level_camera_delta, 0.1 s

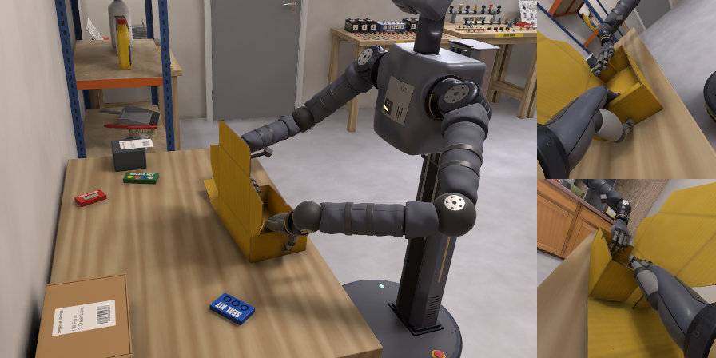R -38 761 1334, 15 87 -48, 1 -48 -87, 27, tips 52 105 75, 26 141 100, 5 154 102, -18 145 97, -40 124 84. L 65 749 1105, -8 98 17, 43 19 -88, 14, tips 16 -37 121, 21 -65 125, 4 -67 124, -12 -67 121, -28 -67 110. Base. Camera 778, 2 45 90, 100 -4 0

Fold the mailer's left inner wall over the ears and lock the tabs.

R501511502502500496501t499500500i501503497m500500500r500499500l499497503 L498503496502499501486t501483494i499517494m501509497r500506499l501504499 B500500500
